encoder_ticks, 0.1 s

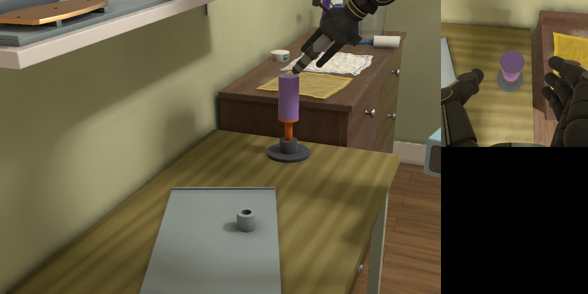R joints 79 6 72 142 -58 -8 128, 601 -24 289, 65 12 -75, 21 -98 3, 107, tips 0 -66 176, 30 64 178, 0 64 179, -30 64 178. Torso joints 529. Camera -156 1271 675, 59 -71 -39, -78 -63 -4
2946,2121,2871,3668,1392,1959,3503,107,0,-66,176,30,64,178,0,64,179,-30,64,178,529

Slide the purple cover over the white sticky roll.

3052,2123,2984,3668,1331,1989,3574,108,0,-67,176,30,65,178,0,65,178,-30,64,178,528
